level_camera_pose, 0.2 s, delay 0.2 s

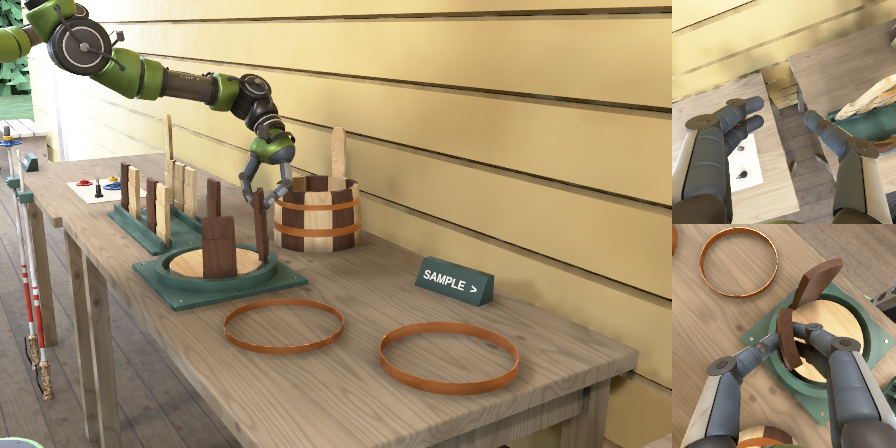R -144 323 1311, -16 80 -58, -98 -9 15, 6, tips 0 -11 144, 12 12 146, -12 12 146. L -562 151 1972, 66 70 28, 18 21 -96, 43, tips 0 31 146, 12 -30 147, -12 -30 147. Base. Camera 481, 0 27 96, 100 0 0
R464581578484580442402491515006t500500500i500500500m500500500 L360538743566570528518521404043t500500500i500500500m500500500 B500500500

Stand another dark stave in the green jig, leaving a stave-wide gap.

R464582577482580443402491518000t500527484i500474486m500475487 L360538743566570528518521404044
